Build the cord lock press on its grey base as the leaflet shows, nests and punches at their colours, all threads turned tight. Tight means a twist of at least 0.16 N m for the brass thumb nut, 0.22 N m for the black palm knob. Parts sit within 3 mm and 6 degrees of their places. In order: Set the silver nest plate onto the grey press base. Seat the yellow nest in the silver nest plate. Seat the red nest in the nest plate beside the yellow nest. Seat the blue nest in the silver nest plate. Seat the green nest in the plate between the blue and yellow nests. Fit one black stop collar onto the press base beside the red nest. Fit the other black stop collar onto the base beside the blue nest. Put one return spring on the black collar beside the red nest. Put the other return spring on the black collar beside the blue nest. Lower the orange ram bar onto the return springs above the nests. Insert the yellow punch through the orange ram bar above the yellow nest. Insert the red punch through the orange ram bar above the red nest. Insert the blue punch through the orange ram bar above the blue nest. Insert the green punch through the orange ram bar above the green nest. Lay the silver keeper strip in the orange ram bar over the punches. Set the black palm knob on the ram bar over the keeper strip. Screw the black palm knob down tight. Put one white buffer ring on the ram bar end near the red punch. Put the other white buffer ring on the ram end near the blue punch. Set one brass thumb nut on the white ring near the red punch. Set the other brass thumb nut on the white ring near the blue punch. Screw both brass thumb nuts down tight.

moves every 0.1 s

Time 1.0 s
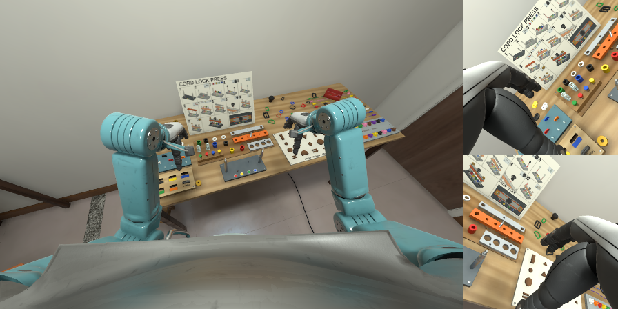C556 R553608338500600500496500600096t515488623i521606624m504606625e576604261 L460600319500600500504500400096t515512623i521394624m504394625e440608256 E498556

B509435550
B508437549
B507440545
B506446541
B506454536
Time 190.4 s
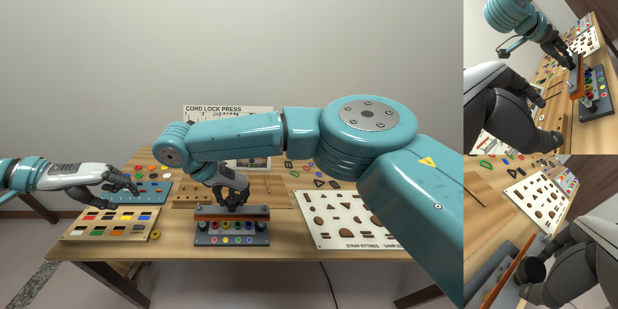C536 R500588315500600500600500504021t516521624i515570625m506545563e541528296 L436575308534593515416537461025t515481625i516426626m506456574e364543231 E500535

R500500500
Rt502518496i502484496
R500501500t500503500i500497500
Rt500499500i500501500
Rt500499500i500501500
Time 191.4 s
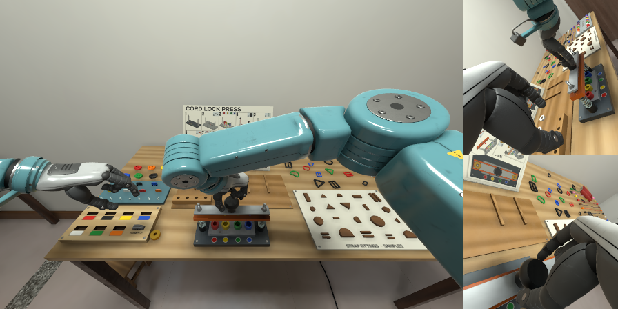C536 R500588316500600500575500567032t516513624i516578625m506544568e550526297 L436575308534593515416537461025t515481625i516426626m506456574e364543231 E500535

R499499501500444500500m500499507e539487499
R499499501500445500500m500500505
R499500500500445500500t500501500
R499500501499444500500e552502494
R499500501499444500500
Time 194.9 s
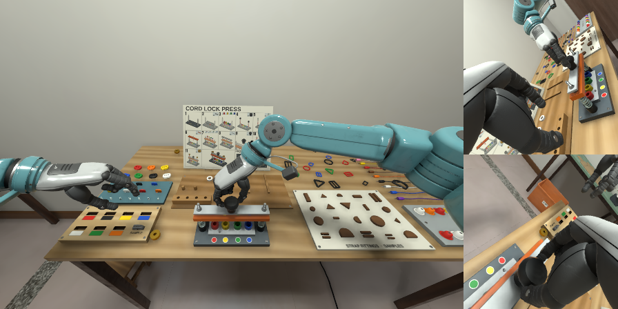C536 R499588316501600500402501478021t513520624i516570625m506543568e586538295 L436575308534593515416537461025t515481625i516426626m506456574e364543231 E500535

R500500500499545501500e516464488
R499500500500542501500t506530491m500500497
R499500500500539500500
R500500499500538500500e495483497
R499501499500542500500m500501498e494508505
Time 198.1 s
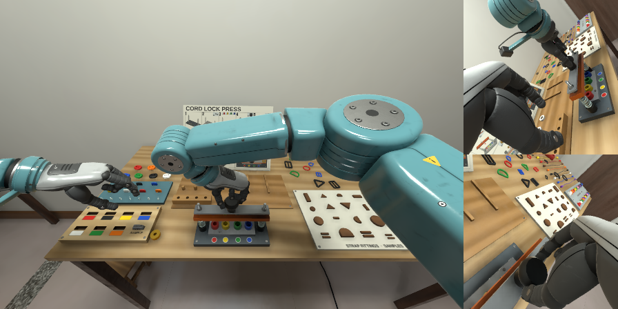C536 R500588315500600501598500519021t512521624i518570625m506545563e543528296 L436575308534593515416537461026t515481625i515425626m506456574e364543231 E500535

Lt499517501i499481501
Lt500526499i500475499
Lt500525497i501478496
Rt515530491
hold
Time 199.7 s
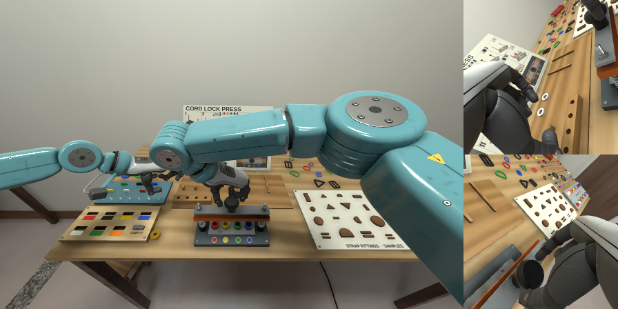C536 R499585315500600501598500518032t513514624i518577625m506544565e543526295 L452593336519597511420522444027t516483607i516424608m506456574e377537265 E500535

R500480501500496500500i498501500m500500506e501482495 L525527542497492505500t500498500
R500486500500478500500t501501500m500500506e510481496 L525526542497492505500t500497499i500502499m500500499
R500495500500459500500i499499500m500499505e522483499 L525526542497492505500t500498500i500502500m499500500
R501500500500449500500i499500500e529477496 L525527543497493505500m500500499
R500500500500447500500 L525527543497494504500t500498500i500503500m500500498
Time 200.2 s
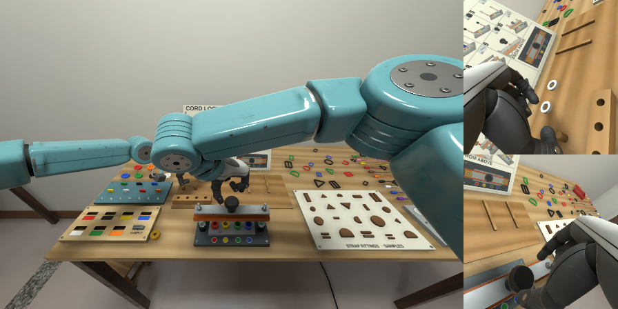C536 R499580315500600501578500563032t515514624i515579625m506544574e550515293 L465607358509599506427511433023t516480606i517427607m506456574e399539287 E500535

R500500499499447500500 L523530541497493504500t500501500i500501500m500500501
R500500500499447500500 L521531538497492505500t500499499i500502499m500501500
R501500500500447500500 L516526527497493505500t501500500i500499500m500500501
R501499499501450500500 L510519515497494504500t500499500
R501497499501465500500 L503510507
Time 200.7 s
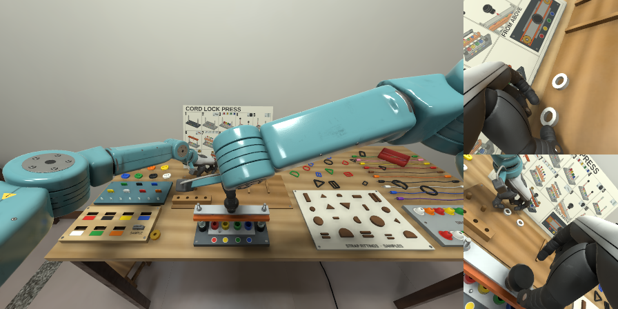C536 R499580315500600500502500600032t515514624i515579625m506544574e573516293 L474620373502600500434501425021t517479606i517428607m506457574e423551297 E500535

R503495499502482501500
R510493499504487502500
R520491498505485502500e537501487 L500500500
R534492496506484503500e553504478
R543494495506484503500e562511470
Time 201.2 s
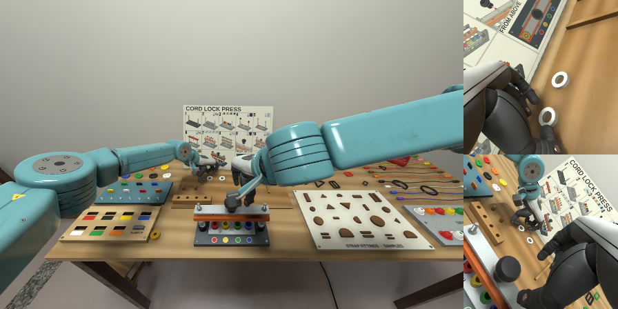C536 R508576314496600508462491592032t515514624i515579625m506544574e592517287 L475621374501600500435500424021t516478606i517428607m506456574e424551297 E500535

R546497495505485503500e564517463
R546498495504486503500e558519457
R546500496505485502500
R545500496505483503500
R545501496504483504500
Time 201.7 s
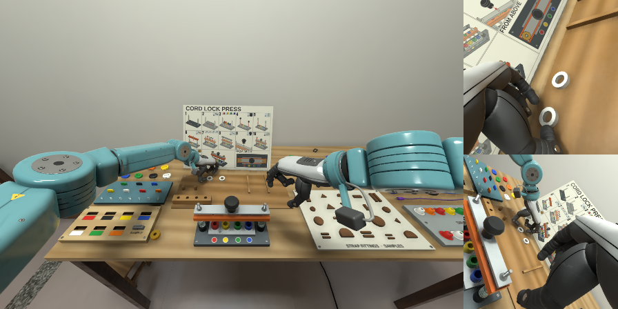C536 R532575312487598515438480576032t515514624i515579625m506544574e623528263 L474621374501600500435500424021t516478606i517428607m506456574e424551297 E500535

R545500497504483504500
R545500497505483505500
R545500497505483505500
R545500497504483505500
R542500497504483504500
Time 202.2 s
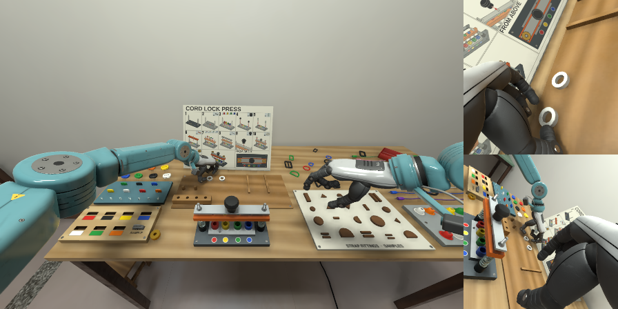C536 R555574310473595516421468553032t515514624i515579625m506544574e634541237 L474621374501600500435500424021t516478606i517428607m506456574e424551297 E500535

R533499497504485504500
R522499498503489503500
R511500499
hold
hold
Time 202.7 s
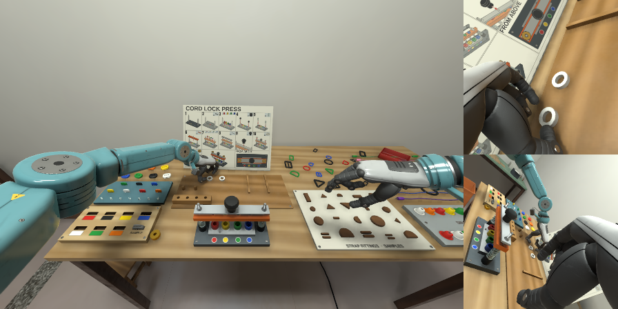C536 R565574309466593515416462538032t515514624i515579625m506544574e635543232 L474621374501600500435500424021t516478606i517428607m506456574e424551297 E500535

R500500500
hold
L501503499
L501506499500499500500
L500508499
L500507500
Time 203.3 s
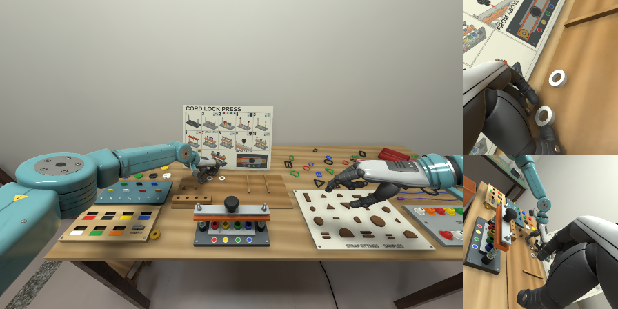C536 R565574309466593515416463538032t515514624i515579625m506544574e635543232 L475623373501600500436500423021t516478606i517428607m506456574e424552297 E500535

hold
hold
hold
Lt501495500i501505500
hold
Li500505500
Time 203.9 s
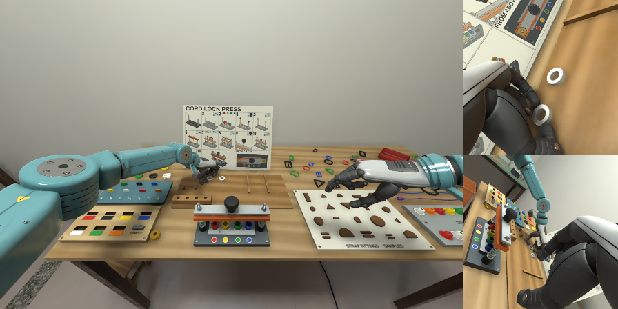C536 R565574309466593515416463538032t515514624i515579625m506544574e635543232 L475624373501600500436500423016t517475606i517431607m506456574e424553297 E500535

Li500505500
Lt500499500
Lt500498500i501505500
Lt500501500i500501500
L500501500t500498499i500503499m500500499
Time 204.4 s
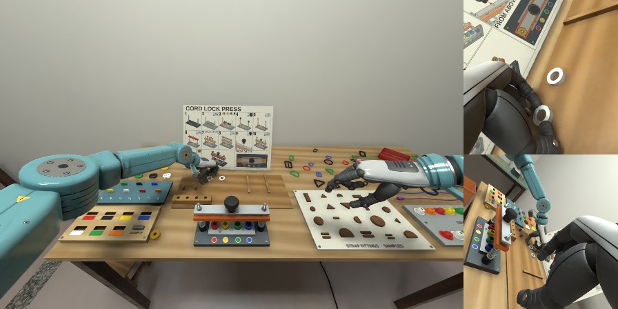C536 R565574309466593515416463538032t515514624i515579625m506544574e635543232 L475624373501600500436500423012t517473606i518436608m506457574e424553297 E500535

Lt500495498i500505497m500500497
Lt500494498i501505497
L500495500500501500500t501493498i501507497m500500497
L500486499m500500497
L502475494500503500500i501507498m500500497e491479500
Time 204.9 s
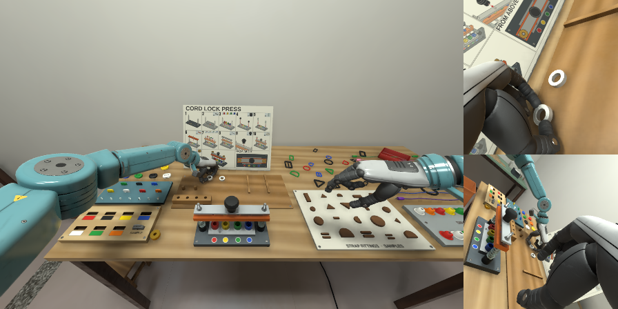C536 R565574309466593515416463538032t515514624i515579625m506544574e635543232 L475623373501600500435500424010t517472606i518436607m506456570e424552297 E500535

L505465484500506500500m500500497
L509462473500507500500
L512466463500507500500m500500497
L513473457500507500500
L511476454499507500500m500500497e482468489
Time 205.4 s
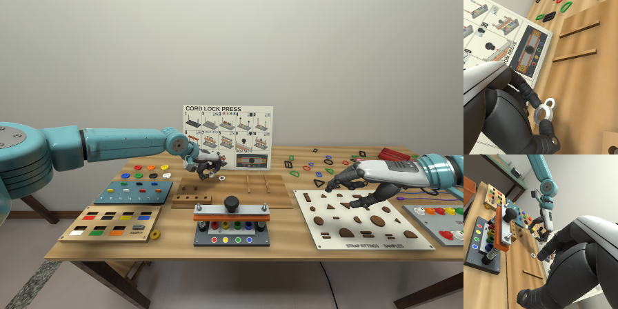C536 R565574309466593515416463538032t515514624i515579625m506544574e635543232 L480605358501600501427501432010t517471607i518436608m506456565e413535294 E500535

L508477453499507500500e483469487
L504478452499507500500e482472485
L499478452499507500500m500499499
L494479452499506500500
L490480453499506500500
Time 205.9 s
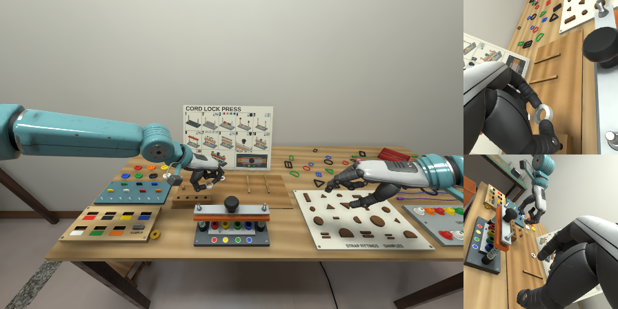C536 R565574310466593515416463538032t515514624i515579625m506544574e635543232 L481593333501600500419501441010t517471607i518436608m506456563e402521285 E500535

L488482453499506500500e474486476
L490489461499506500500
L493500475499506500500
L496506488499505500500
hold
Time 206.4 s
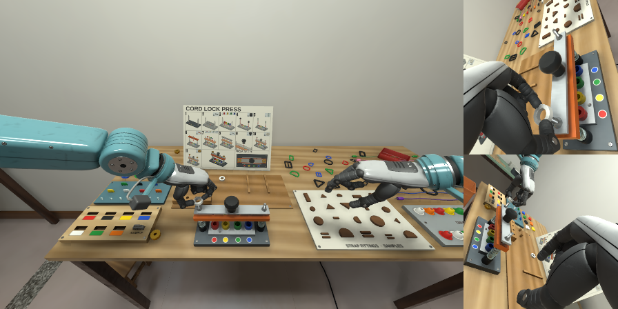C536 R565574310466593515416463538032t515514624i515579625m506544574e635543232 L476590316501600499414500450011t517471607i518436608m506455563e392518277 E500535

hold
hold
L501500501501500501500
L501500501502500502500
L501501501502500502500
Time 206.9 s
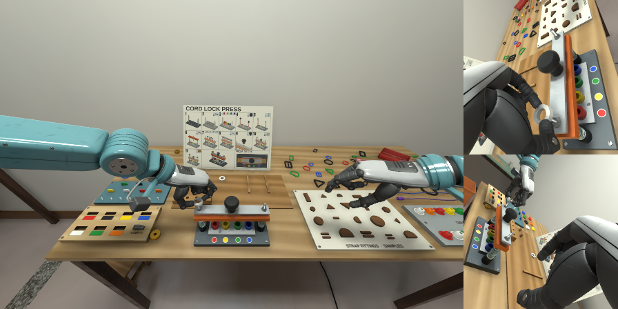C536 R565574310466593515416463538032t515514624i515579625m506544574e635543232 L476590316499600501413500450011t517471607i518436608m506455563e393518277 E500535

L500503501
L500506500
L500508500
L500511500
L500513500
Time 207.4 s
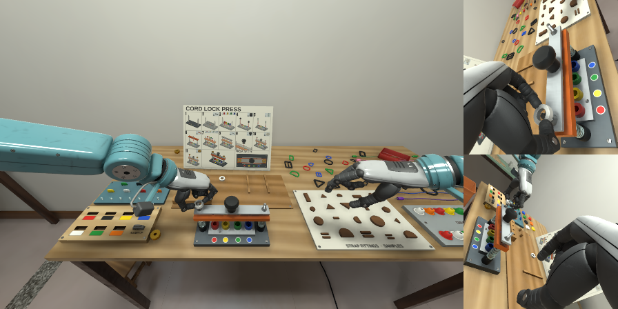C536 R565574310466593515416463538032t515514624i515579625m506544574e635543232 L476593316499600501413499450011t517471607i518436608m506455563e394519278 E500535

L500512500
L500510500
hold
R500500500 L500502500
hold
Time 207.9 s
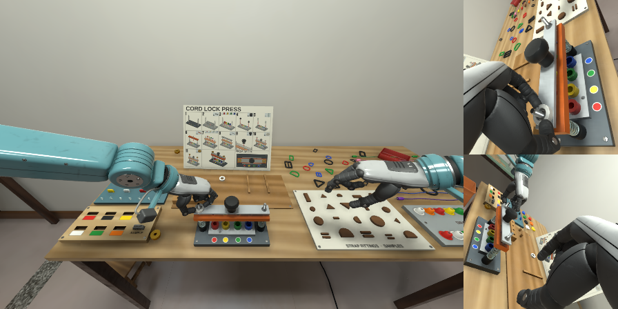C536 R565574310466593515416463538032t515514624i515579625m506544574e635543232 L476597316499600502413500450011t517471607i518436608m506455563e394521279 E500535

hold
L500501500t501497499i501504499
Lt500501500i500501500
Li500499500
Lt500502500i500498500
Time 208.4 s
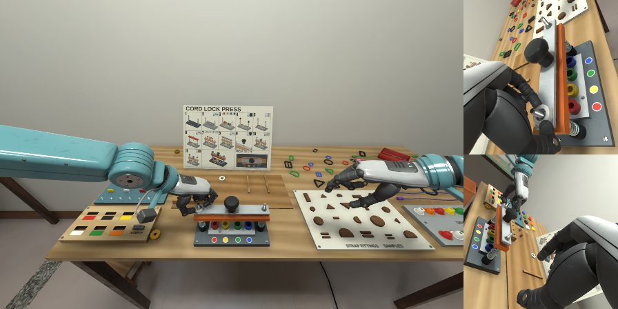C536 R565574309466593515416463538032t515514624i515579625m506544574e635543232 L476597316499600502413500450012t517472607i518435608m506455563e394521279 E500535

L500500500t500502500i500498500
L500497500t499503501i499497500
L500491500t499507500i499492500m500501504e500493497
L500485501t499505500m500500506e501490496
L500485504500496500500t500503499i500496499m500500506
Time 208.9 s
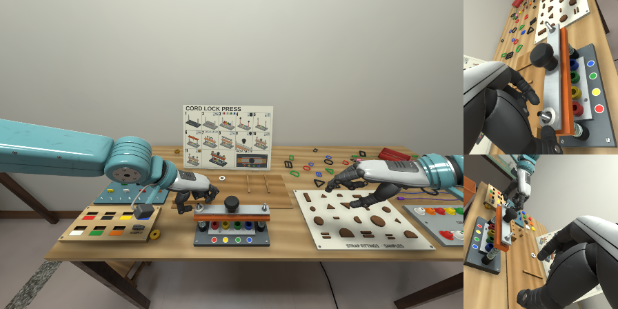C536 R565574309466593515416463538032t515514624i515579625m506544574e635543232 L476593316499600501414500450022t517479607i517427608m506456568e394519278 E500535

L500489510500492500500i500499500m500500506
L498500523500489500500m500501505
L497509537500488499500
L497517544500487499500m500500502e515511516
L498520546500487500500e520510519
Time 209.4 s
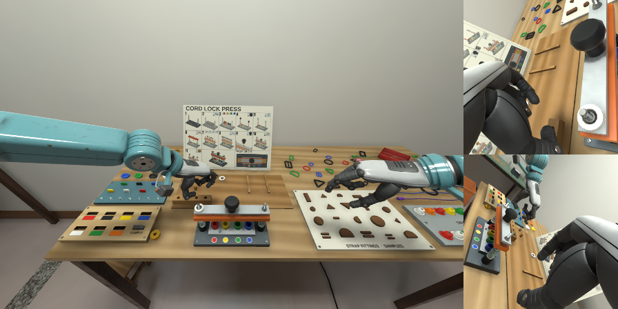C536 R565574309466593515415463538032t515514624i515579625m506544574e635543232 L475596333499600501426500433022t517479606i517427608m506457574e398520282 E500535

L500522546500487500500e523513519
L504523547500487499500e525518520
L509523546500486499500e530518520
L513522544501486500500e536518520
L517523543501487500500e540522519
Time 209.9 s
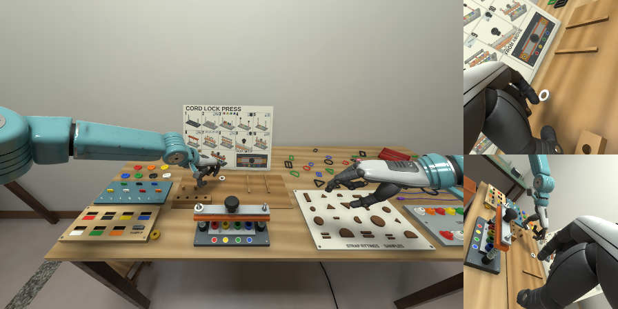C536 R565574309466593515415463538032t515514624i515579625m506544574e635543232 L479608356499600500444499417022t517479606i517427608m506456574e413528293 E500535

L520523542501488499500
L521525540501488499500
L519527535501487500500e541539509
L513523523501489500500e530532505
L506516511501492500500e516519501
